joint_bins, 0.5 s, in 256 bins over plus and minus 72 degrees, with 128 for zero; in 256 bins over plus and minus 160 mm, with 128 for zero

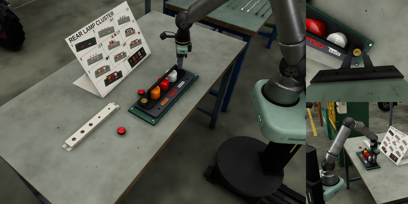R joints 33 26 22 109 -13 47 -7, 500 -126 80, 0 0 -100, 4 -100 0, 33. Torso joints 461. Base. Camera 566 834 810, 5 -69 -73, -100 -7 1

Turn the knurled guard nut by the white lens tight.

131 133 132 130 122 123 111 77 128 128 128 128
